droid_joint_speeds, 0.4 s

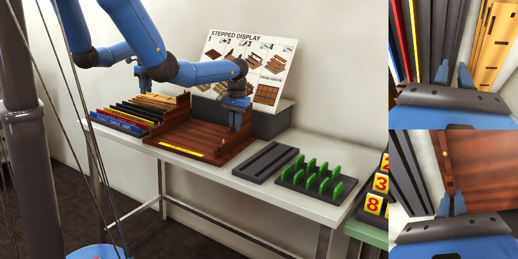R joints -6 24 63 0 -86 -18, 579 -164 96, 1 1 -100, -41 91 0, 12. L joints 21 8 90 0 -98 -92, 461 364 120, 0 0 -100, 94 33 0, 26. Torso joints 845. Base. Camera -241 -1192 636, 49 78 -39, 85 -53 0

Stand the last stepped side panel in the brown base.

[-0.01, 0.11, -0.24, -0.01, 0.09, 0.00, 1.00, -0.01, 0.02, -0.04, 0.00, 0.01, 0.01, 0.72, 0.000, -0.001, 0.000, -0.001]
